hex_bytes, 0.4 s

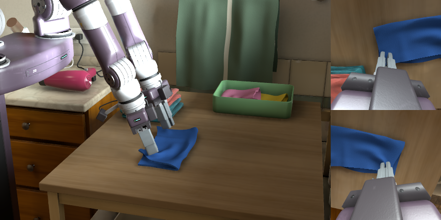R -41 535 1167, 34 94 3, 10 0 -99, 4. L 2 536 1348, 36 93 -8, -54 13 -83, 9. Base. Camera 1383, 0 34 94, 100 1 0

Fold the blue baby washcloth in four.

7957F9855800800800FC483F7F77B17F17E97E1E20800800800
